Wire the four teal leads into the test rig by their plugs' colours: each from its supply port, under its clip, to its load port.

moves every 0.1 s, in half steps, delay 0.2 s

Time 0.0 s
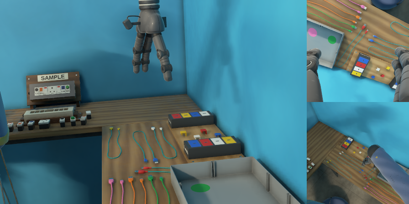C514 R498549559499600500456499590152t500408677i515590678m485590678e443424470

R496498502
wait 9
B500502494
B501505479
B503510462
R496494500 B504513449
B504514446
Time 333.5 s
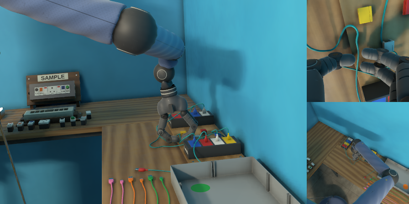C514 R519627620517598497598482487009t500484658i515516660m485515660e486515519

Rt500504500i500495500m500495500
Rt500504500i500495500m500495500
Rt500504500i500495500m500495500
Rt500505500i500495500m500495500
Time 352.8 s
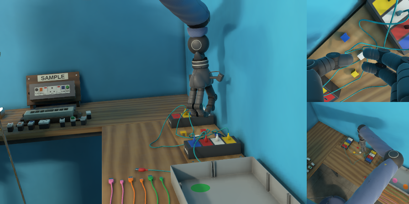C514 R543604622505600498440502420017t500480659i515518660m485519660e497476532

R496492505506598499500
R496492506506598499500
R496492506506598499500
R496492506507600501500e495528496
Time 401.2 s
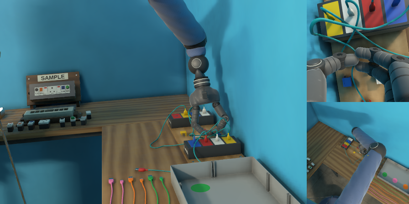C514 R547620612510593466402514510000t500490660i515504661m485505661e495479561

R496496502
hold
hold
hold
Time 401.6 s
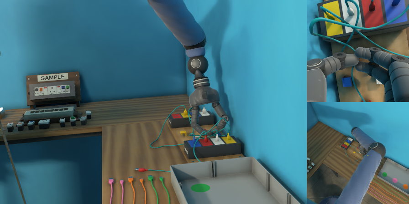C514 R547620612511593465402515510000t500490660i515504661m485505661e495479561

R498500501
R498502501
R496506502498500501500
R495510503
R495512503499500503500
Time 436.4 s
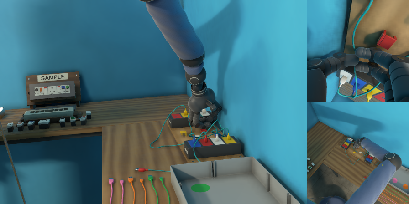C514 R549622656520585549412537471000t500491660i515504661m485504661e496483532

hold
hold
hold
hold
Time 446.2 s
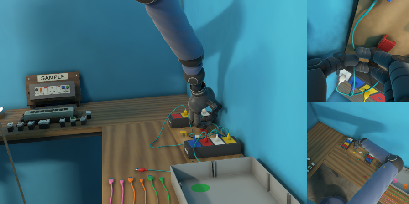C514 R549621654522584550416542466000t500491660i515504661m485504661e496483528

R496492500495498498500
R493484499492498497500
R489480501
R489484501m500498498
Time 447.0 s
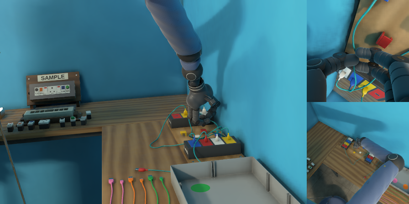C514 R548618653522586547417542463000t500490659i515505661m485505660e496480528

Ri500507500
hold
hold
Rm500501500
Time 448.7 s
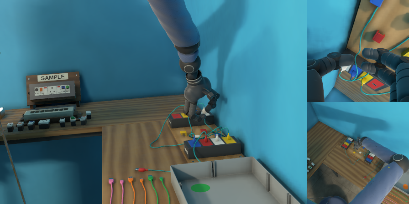C514 R545609648522585547417542463013t500482658i515517660m485517660e496474522

R492474488
hold
hold
hold
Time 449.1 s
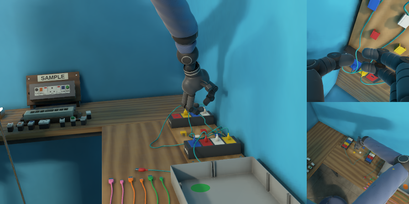C514 R544602645523585547417542463013t500482658i515517660m485517660e496468516

R494498496502512508500t500496500i500504500m500504500
R488496490504526516500t500487501i500513500m500512500
R484496481505542527500t500482503i500520505m500520505
R483498475507554535500t500482511i500521515m500521515e495526482
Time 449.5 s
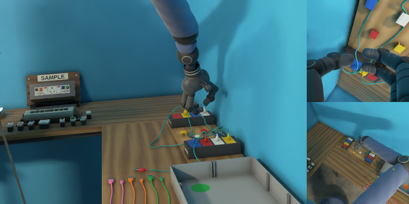C514 R543602644521586546413539469017t500480658i515519660m485519660e496468516

R484504472507560539500t500482516e494528480
R486508473505562540500e495534487
R489514474504562538500i500505504m500505504e494534485
R493514474503562537500
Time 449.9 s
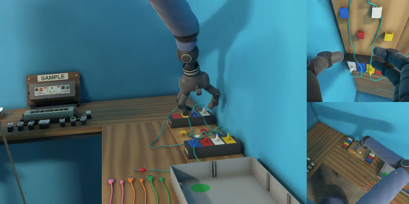C514 R540603638516589542401515507063t500456672i515542674m485542674e495472511

R495520473500564536500
R500518478499564534500
R499522480499562532500
R501520484498558530500
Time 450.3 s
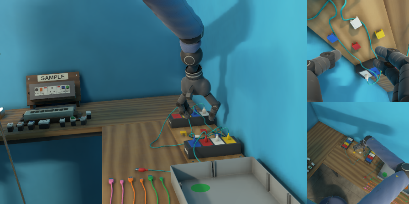C514 R539607633511592538415488552071t500453676i515546677m485546677e493480508

R500516487498542521500e498520510
R501508493497524513500e498512510
R499500498e500508509
Re501504506
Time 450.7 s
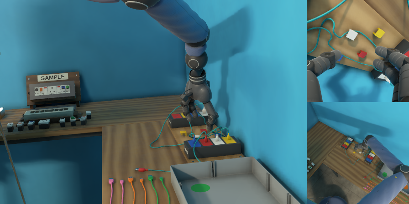C514 R540611629506594534443475578070t500453676i515546677m485546677e492486508

R498498501500500500500
hold
R498502501
R501524497
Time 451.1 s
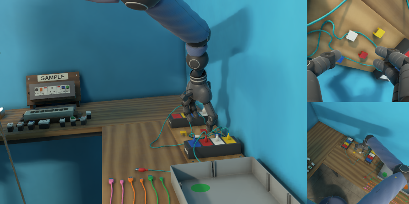C514 R540611629505594533445475579070t500453676i515546677m485546677e492487509

R504546494
R502548495
R499532498
R498512501
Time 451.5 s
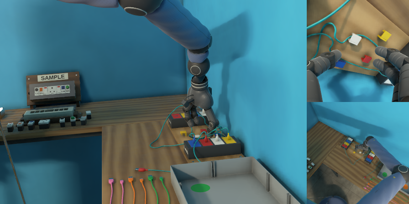C514 R540618628504594533445475579070t500453676i515546677m485546677e492490510

hold
Rt500498500
hold
hold
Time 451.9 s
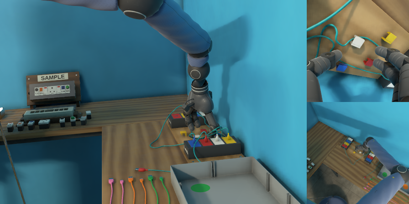C514 R541620628505594533445476580069t500454675i515546677m485546677e492492511

R501500502t500497501
R508496503
R518496504
R524496503t500497501
R525496505
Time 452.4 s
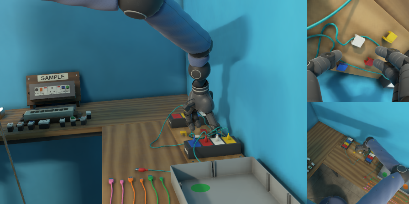C514 R542620628505594533445475580069t500454675i515546677m485546677e492492511

R525498505e504498521
R525498505
R524498503
R514498502t500498500
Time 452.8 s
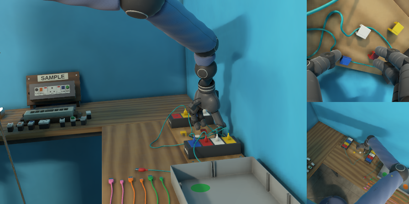C514 R546620628505594533445475580071t500453676i515546677m485546677e493492514

hold
hold
hold
R487498500
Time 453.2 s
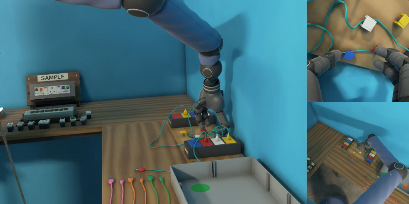C514 R551620629505594533445475580071t500453675i515546677m485546677e493491516

R478498500
R475498499t500499500
R474496498
R473486500
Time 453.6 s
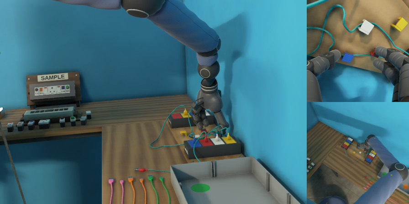C514 R548620629505594533445475579072t500451675i515546677m485546677e493491515

R475474504t500501500
R479460511
R485454514t500502500
R492468511
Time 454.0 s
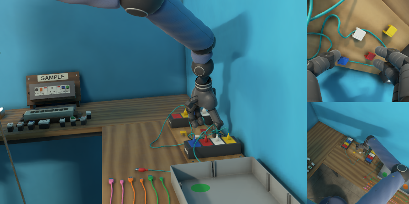C514 R543617629505594533445475579072t500451675i515546677m485546677e492491512

R495488503
hold
R498496501
hold
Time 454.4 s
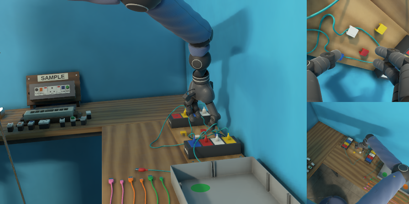C514 R542612630505594533445475579070t500453675i515546677m485546677e493488511

hold
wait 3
R470496516e501502506
R442494527e501502506
R428492535e500504504
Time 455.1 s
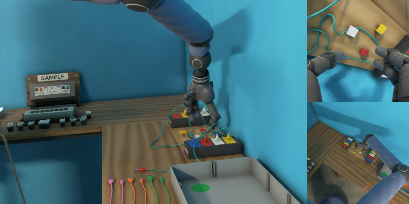C514 R542612630505594533445475579070t500453675i515546677m485546677e493488511

R430494534e500506504
R430500534
R437506530
R461506520
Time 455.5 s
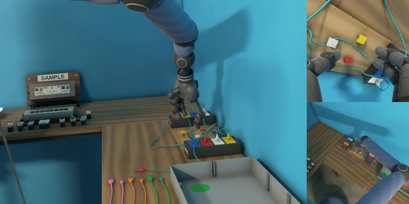C514 R527611637505594533445475579070t500453675i515546677m485546677e493488511

R484502508
hold
hold
hold
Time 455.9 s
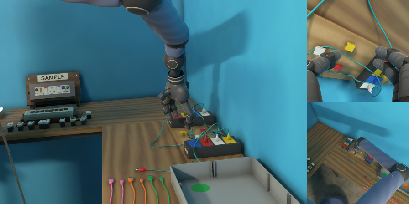C514 R521612640505594533445475579070t500453675i515546677m485546677e493490513

R498514505487502497500
R498530510474504498500
R498536514472504498500
R501534511477504498500
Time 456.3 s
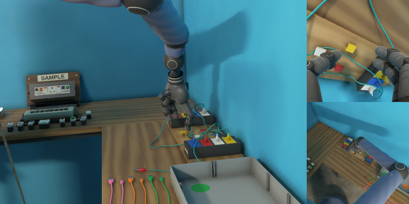C514 R521613640506595531445477580070t500453675i515546677m485546677e493490516

R499528503486502498500
R497520499
R496510497
hold
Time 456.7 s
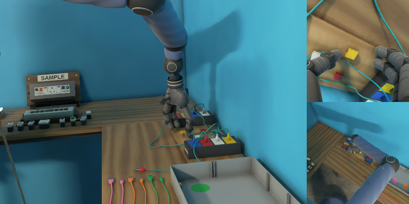C514 R521622642507599515447491584070t500453675i515546677m485546677e495491531

Rt500499500
hold
R497502504
R502500504
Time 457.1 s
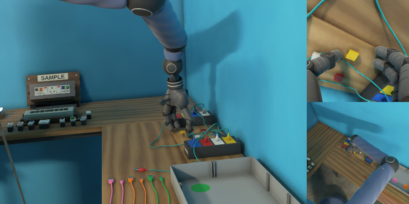C514 R521622641507599514447492584070t500453675i515546677m485546677e495492532

R510496506
R515496508
R518496509e500496509
R519496506
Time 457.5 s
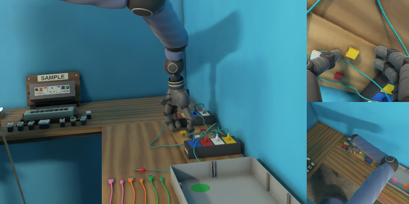C514 R523622642507599514447492584071t500453675i515546677m485546677e495492533

R521496505
R520498503
R518498504
R510498502
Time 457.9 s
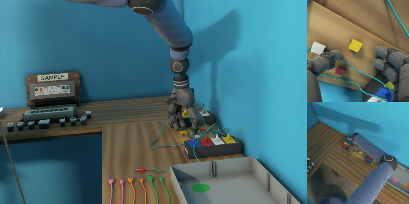C514 R527622643507599515447491584071t500453675i515546677m485546677e495491535

R503498501
hold
hold
hold
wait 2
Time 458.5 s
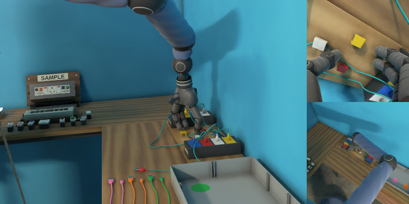C514 R530622643507599515447491584070t500453675i515546677m485546677e495491536

R498500501
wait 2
R488498499
R481498498
R477498498
R477498498
R476494497
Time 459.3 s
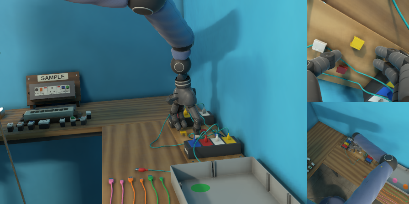C514 R528622643507599515447491584070t500453675i515546677m485546677e495491535

R476486497
R478474496
R480462497e503478489
R483452497
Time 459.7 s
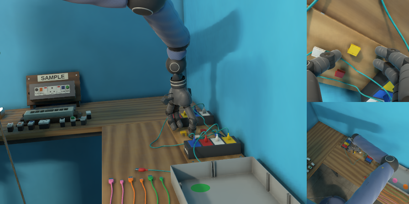C514 R524621642507599515447491584071t500453675i515546677m485546677e495491533

R487450500
R489468501
hold
hold
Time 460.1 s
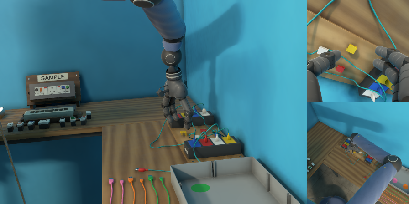C514 R520613641507599515447491584071t500453675i515546677m485546677e496486530

hold
R492484502499488498500t500504495i500496494m500496494
R481472503496474497500t500509490i500488484m500488484
R456476507494456496500t500512484i500488484m500488484
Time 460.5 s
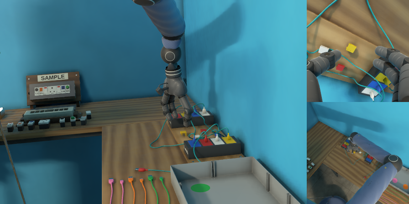C514 R520611641507599515447491584071t500453675i515546677m485546677e496485530

R431496511491444496500t500511488i500490490m500490490e504480525
R422516511491440496500i500491497m500491497e503488532
R430526509492442497500i500488499m500488499e502494535
R449526506493456499500t500502500i500488500m500488500
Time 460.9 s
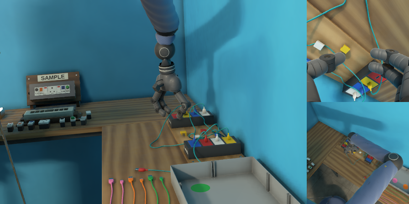C514 R514608642506599513428495570047t500464663i515533661m485533662e497480532

R468516503495472498500t500505500i500495500m500495500
R483506502497486499500t500507500i500496500m500496500
Rt500509500
Rt500500499m500498499
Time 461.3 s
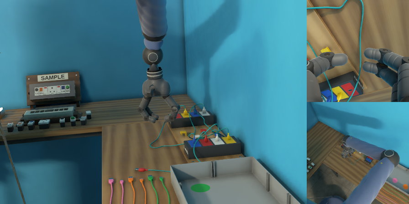C514 R501613643504599510407500537028t500470659i515520660m485520660e497479538

Rt500501499i500496499m500496499
R497502499t500501500i500499500m500499500
R492518488495502503500t500503500m500499500
R488538477489504505500t500504501m500501501
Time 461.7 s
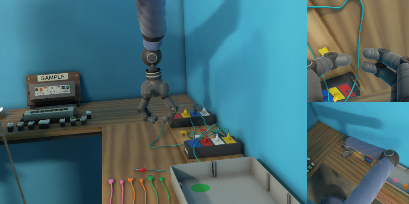C514 R500614643504599509406500535021t500475658i515518660m485518660e497479538

R485548472487504505500t500501500m500499500
R486548473488504504500t500503499i500498499m500498499
R492544484492502502500t500502500i500501500m500501500
R495542494
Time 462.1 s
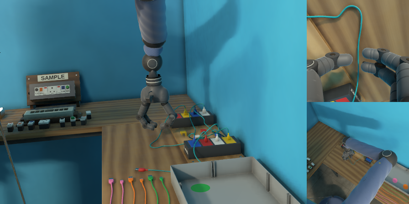C514 R498621639501600503407500537017t500478659i515517660m485517660e497483541

R497530499
R498520501e497512508
R496508502
R496502502
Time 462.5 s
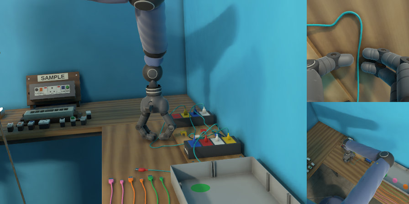C514 R497630636500600500408500538015t500480658i515518660m485518660e496489543

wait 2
R496500502i500501501m500501501
R496498502t500504501i500497501m500497501
Ri500496501m500496501
Rt500505500i500495500
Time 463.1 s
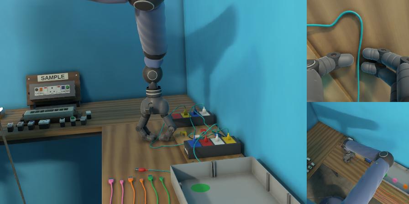C514 R497631636500600500407500538015t500480658i515518659m485518659e496489543

Rt500504500i500495500m500495500
Rt500504500i500495500m500495500
Ri500495500m500495500
Rt500504500i500495500m500495500
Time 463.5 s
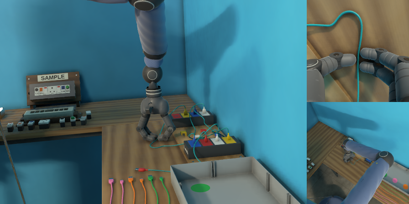C514 R497630637500600500407500538007t500485659i515514660m485514660e496488543

Rt500504500i500495500m500495500
Rt500504500i500495500m500495500
Rt500504500i500495500m500495500
Rt500500499i500499500m500498500
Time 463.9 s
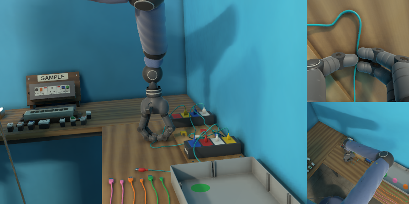C514 R497630636500600500407500538000t500489659i515508660m485509660e496488543

Rt500502498i500498499m500498499
Rt500504497i500497498m500497498
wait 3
R498494501
R498488501
R496474502
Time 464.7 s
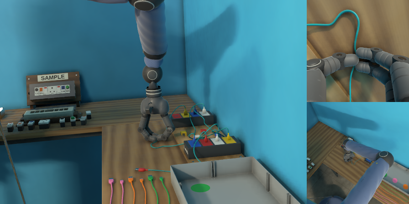C514 R497630636500600500407500538000t500490659i515506660m485506660e496488543

R496466502
R498474501
R498488501
hold
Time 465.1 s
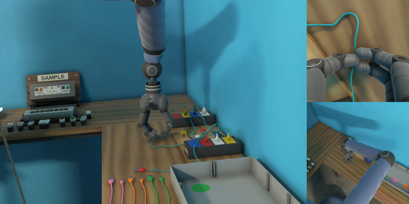C514 R497626636500600500408500538000t500490659i515506660m485506660e496486542

hold
R505496497498506501500
R512494494496512502500
R523492488496518502500
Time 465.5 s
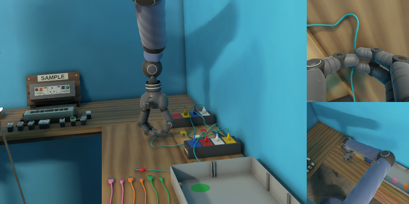C514 R497625636500600500408500538000t500490659i515506660m485506660e496485542

R530492484495524503500
R535494484493526504500
R537500488493526504500
R535506489493522504500
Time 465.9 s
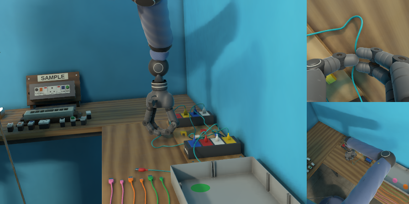C514 R503624633497600497414500552000t500490659i515506660m485506660e496486541

R531510491495518503500e498510519
R523508493495514503500
R513504495496510500500
R505502497
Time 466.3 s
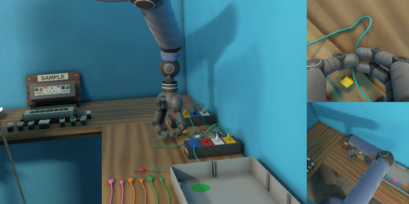C514 R510626631494600493422499563000t500490659i515506660m485506660e496487544

R500500500
hold
hold
R498496501498490501500
R500496500495480503500
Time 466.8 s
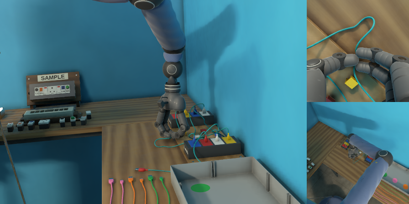C514 R512627630493599492425501566000t500490659i515506660m485506660e496488545

R502494499491468505500
R504492500488458506500
R505492497486454507500
R504494500485452506500
